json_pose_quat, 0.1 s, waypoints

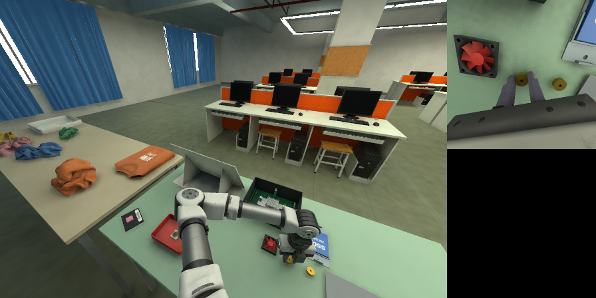R 573 -189 19, 0 0 -100, 9 -100 0, 23. Base. Camera 259 15 670, 85 14 -51, 16 -99 0
{"arm": {"position": [0.573, -0.189, 0.019], "rotation": [0.002, 0.999, 0.043, 0.000], "gripper": 0.023}, "base": [0.000, 0.000, 0.000]}

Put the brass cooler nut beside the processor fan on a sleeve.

{"arm": {"position": [0.575, -0.189, 0.032], "rotation": [0.002, 0.999, 0.045, 0.000], "gripper": 0.000}}
